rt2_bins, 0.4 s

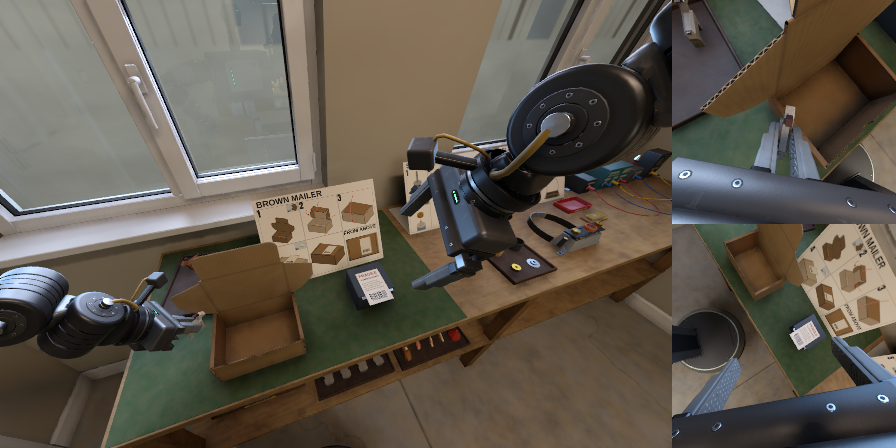R 377 -125 440, 30 32 -90, 95 -4 30, 110. L 411 329 147, 42 -28 -87, -55 -83 0, 14. Base. Camera 135 -1 684, 76 -2 -65, -2 -100 0

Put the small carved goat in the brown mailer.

0 128 128 128 128 128 128 0 152 62 128 129 128 153 236 128 128 128
